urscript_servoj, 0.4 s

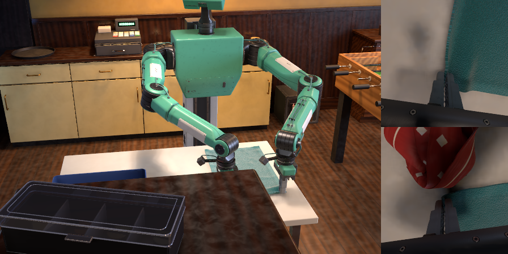R joints 84 8 -103 51 -86 75 -46, 744 -57 22, -1 1 -100, -100 2 1, 3. L joints 81 20 -96 57 88 -78 -54, 751 167 21, 0 -1 -100, -100 2 0, 3. Torso joints 636. Base. Camera 2127 -396 954, -90 14 -42, 16 99 -1
servoj([1.4588, 0.1424, -1.7971, 0.8891, -1.4968, 1.3128, -0.8029]) # right
rq_move(247) # right
servoj([1.4087, 0.3571, -1.6683, 0.9949, 1.5316, -1.3527, -0.9416]) # left
rq_move(247) # left
set_torso([0.636])
set_base([0.000, 0.000, 0.0000])

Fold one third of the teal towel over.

servoj([1.5704, 0.2805, -1.7851, 1.2465, -1.4943, 1.3664, -0.5942]) # right
rq_move(243) # right
servoj([1.4971, 0.5058, -1.6570, 1.3313, 1.5370, -1.4376, -0.7599]) # left
rq_move(242) # left
set_torso([0.637])
set_base([0.000, 0.000, 0.0005])
